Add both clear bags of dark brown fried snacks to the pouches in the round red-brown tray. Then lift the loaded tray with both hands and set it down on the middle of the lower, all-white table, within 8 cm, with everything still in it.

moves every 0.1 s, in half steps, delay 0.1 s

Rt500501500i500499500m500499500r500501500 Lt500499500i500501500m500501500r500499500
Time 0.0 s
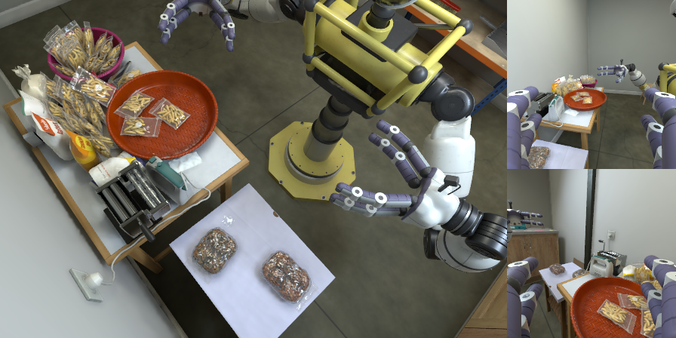C564 R468696475500507400400493500202t529383735i529616735m471616735r471384735e506776629 L586674344419507558559503581202t529617735i529383734m471383734r471617734e700775314

R496502488499496498500t500512500i500488500m500488500r500512500 L499504496t500488500i500512500m500512500r500488500
R493506470497492500500 L497512492i500512500m500512500r500488500
R487510442494484499500t500510499i500489499m500489499r500511499 L494522485t500490500i500511500m500511500r500489500
R485510419490478497500t500506499i500490499m500490499r500510499 L495526479t500494500i500510500m500510500r500489500
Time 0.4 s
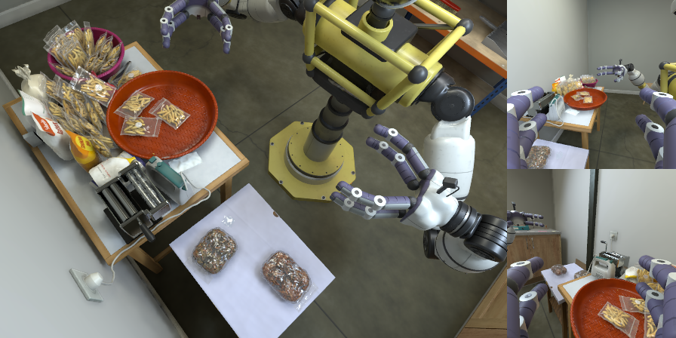C564 R467697468507505400401493493182t529396735i529603735m471603735r471397735e501775627 L585676342419507559559503581183t529604735i529396735m471396735r471604735e700777315

R484514407489476496500t500505500i500496500m500496500r500504500 L494532475499500498500t500495500i500504500m500504500r500496500
R490512408492478496500t500506500i500496500m500496500r500504500e428468463 L493536473t500494500i500504500m500504500r500496500
R494512410494482495500t500499501i500494501m500494501r500506501e430458469 L491536472498500497500t500502500i500504500m500504500r500496500
R497510415496486495500t500506502i500481502m500481502r500520502e435462466 L493536470496500495500t500495502i500517502m500517502r500483502
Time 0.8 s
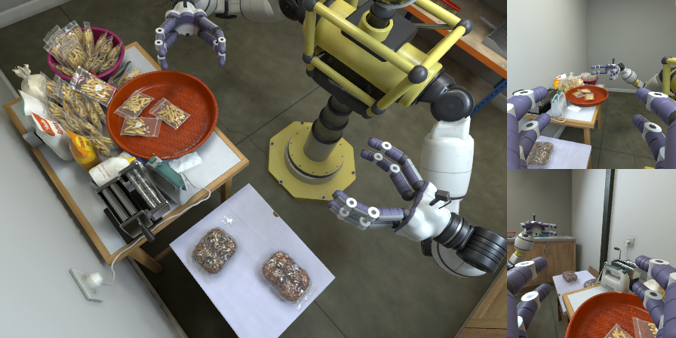C564 R466699449525498403403495476169t529402735i529596735m471596735r471404735e484769618 L584684337420508559560503580170t529598735i529403735m471403735r471597735e700780317

R499510418498488494500t500501501i500496501m500496501r500504501e440476455 L492536469494498492500t500498500i500501500m500501500r500499500
R504506425499490496500t500503499i500505499m500505499r500495499e444478452 L493534470494498492500t500492500i500508501m500508501r500492501
R507506428504494495500 L493532470493498490500t500500499i500493499m500493499r500507499
R508506427505496494500t500500499 L493532470493500490500t500501499i500495499m500495499
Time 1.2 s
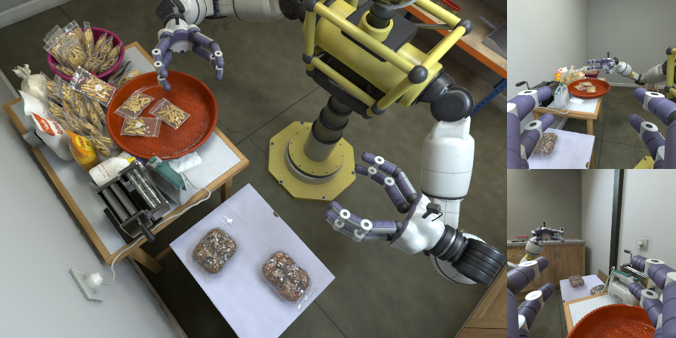C564 R466701432534497406406499466164t529405735i529594735m471594735r471406735e471763607 L582692330421514559560503580157t529593735i529411736m471411736r471589736e702778316

R512504429506496495500 L494530472493500490500
R512506429511498494500e457488438 L493532470492498489500r500503499
R518504430514498495500e461506420 L495530469491498487500
R521502427514500495500e466514406 L495530469489500486500
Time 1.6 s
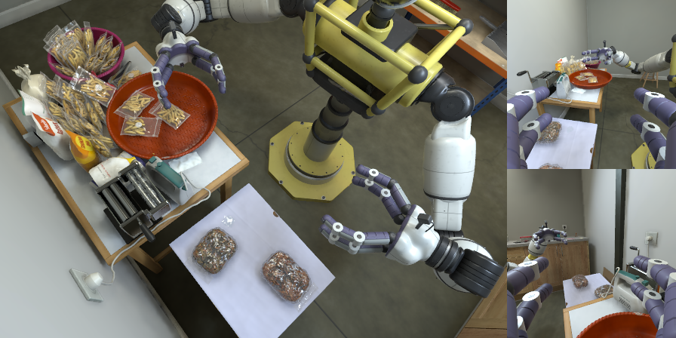C564 R470702417537502407407505463166t529404735i529595735m471595735r471405735e461761592 L581699324423524559561503579165t529595735i529405735m471405735r471595735e703774314

R526502421519500496500e464514397 L492532466488500484500
R531500417522502496500e465510382 L493532463488498484500
R534498415525504497500e463492386 L494532462487498485500
R537500418525506497500e461468400 L493532463488500487500
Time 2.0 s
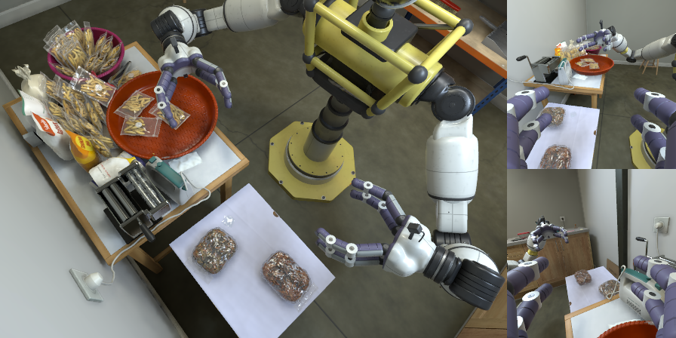C564 R475703401538513408408513463166t529404735i529595735m471595735r471405735e456764574 L579705317427535558563503578165t529595735i529405735m471405735r471596735e702769310

R539498422525506497500 L494530465488500487500
R542500419526506498500 L494532462487498485500
R547500418527506500500 L493534460485498483500e506458478
R552500415529508499500 L491534457485498483500e523442473
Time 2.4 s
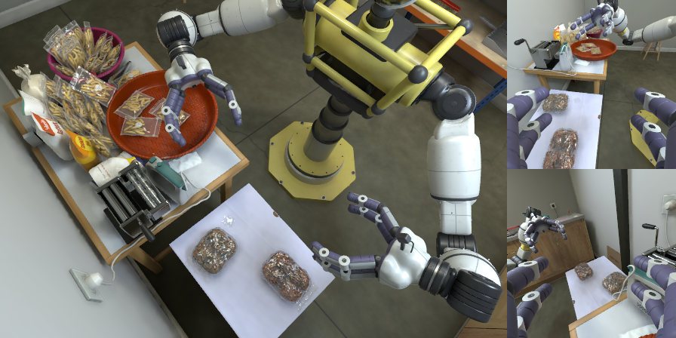C564 R484704382536532412407523471166t529404735i529595735m471595735r471405735e446753546 L578714308433549555565503576165t529595735i529405735m471405735r471596735e701760305

R556502411532510499500 L491536454485498483500e518444474
R562504409533512501500 L494536452485498483500e512444476
R567506406534514502500 L493538450484498482500e513440478
R568510407534516502500 L493538450484498482500e513436478
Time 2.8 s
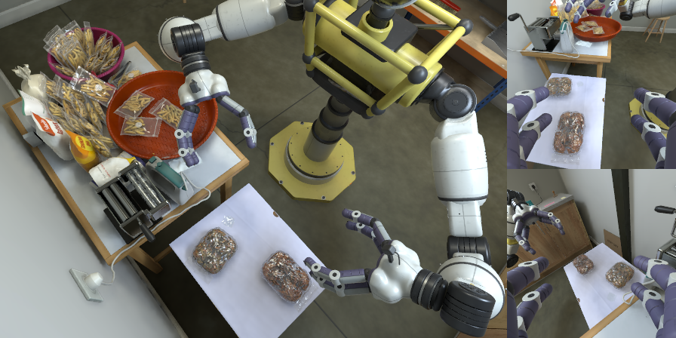C564 R496707362530552420406530484166t529404735i529595735m471595735r471405735e443738517 L576723298441563551567502575165t529595735i529405735m471405735r471596735e703747299

R565516410534518502500 L492538452483498483500e510438480
R559526412535518504500 L490540450483498483500e498452484
R552534415534518505500 L490540453483498483500e494452485
R536548421531520505500 L490544456483500483500e495452486
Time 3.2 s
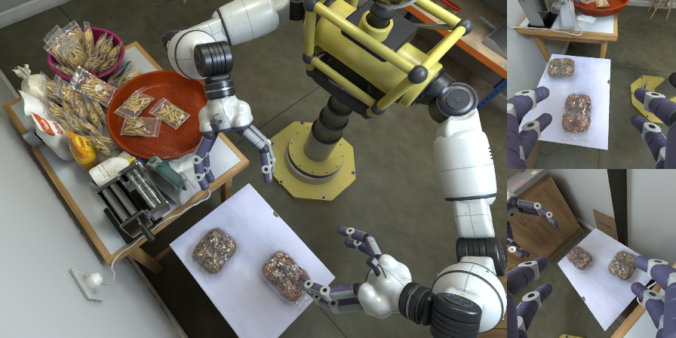C564 R507712346521570432405531502166t529404735i529595735m471595735r471405734e447725493 L575731288450574546568500573165t529595735i529405735m471405735r471596735e702738296

R518562430529522506500 L488544457483498483500e487462489
R501572440528524507500 L485548459484498485500e488466491
R486580448528526507500 L484554462485498486500e490472493
R476580458524526509500 L483558470487498489500e490490497
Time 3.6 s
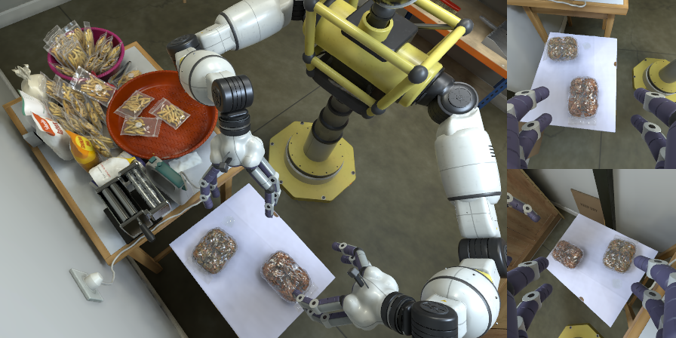C564 R508729331508586450407524527166t529404735i529595735m471595735r471405734e459714468 L572743278462584538569499572165t529595735i529405735m471405735r471596735e697728293

R472576466519528513500 L480560480490500493500
R471572471516532518500 L477562489491500494500
R473574473514532519500 L476560498492498496500
R473578473510530517500 L481554504
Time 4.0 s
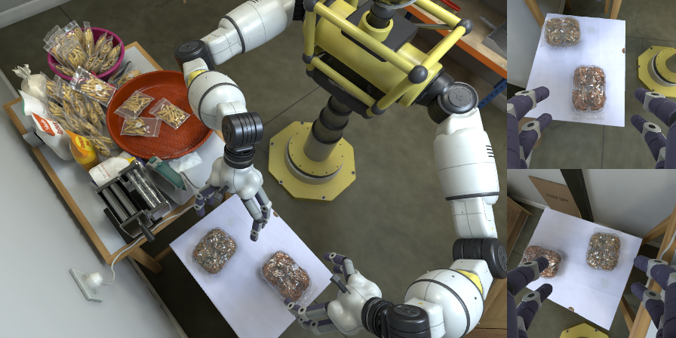C564 R502744326492592462412512546166t529404735i529595735m471595735r471405734e465711460 L569755275466588534570499572165t529595735i529405735m471405735r471596735e694729293

R470586473509526516500 L484546509
R474580475506518511500e528526474 L487536509
R483560480500508507500 L490524507
R492538489 L492514506
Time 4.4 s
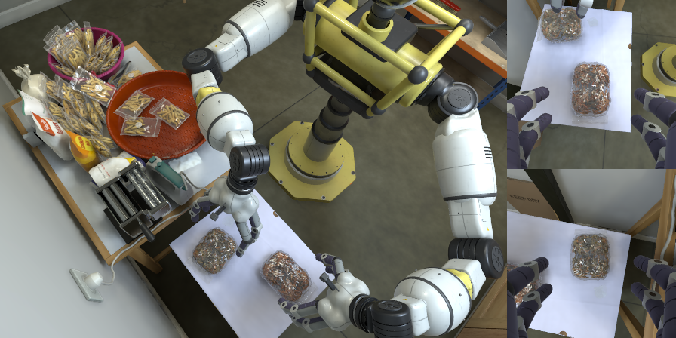C564 R495762320479593471420500560166t529404735i529595735m471595735r471405734e474714452 L566764276466588533569500572165t529595735i529405735m471405735r471596735e693734294

R496516495497500502500
R502502499
hold
hold
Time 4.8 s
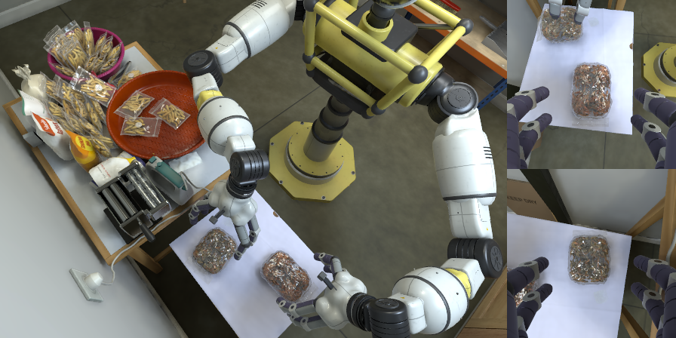C564 R494764320478593470420500560166t529404735i529595735m471595735r471405734e473715452 L565765277466588532569500573165t529595735i529405735m471405735r471596735e694734294

Re497494502
Re492474503
Re489458506
Re491458504
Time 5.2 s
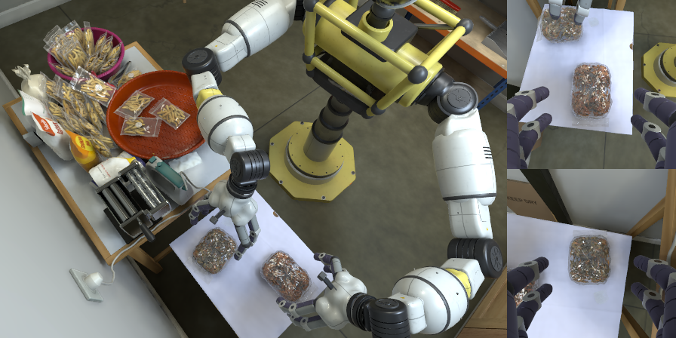C564 R494764320477593470420500561166t529404735i529595735m471595735r471405734e473713452 L565765277466588532569500572165t529595735i529405735m471405735r471596735e694734294

hold
hold
hold
hold
